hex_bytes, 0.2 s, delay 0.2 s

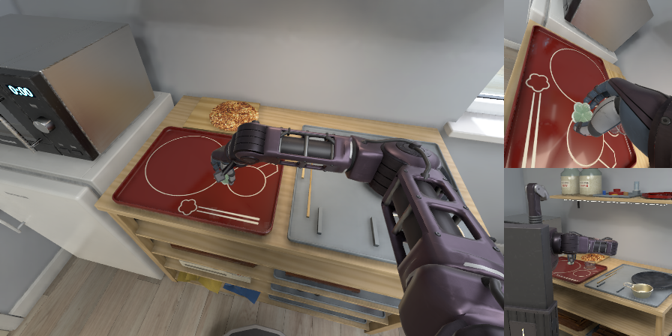R -72 460 380, 0 100 0, -65 0 76, 36, tips 13 14 105, 18 63 105, 3 61 105, -10 56 102, -23 58 92. Base. Head -10 48. Camera 1379, 0 75 66, 100 0 0

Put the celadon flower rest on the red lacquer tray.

9D68C988E8057FF7F4BD1800800800800800800800800800800800800800800800800800800800800
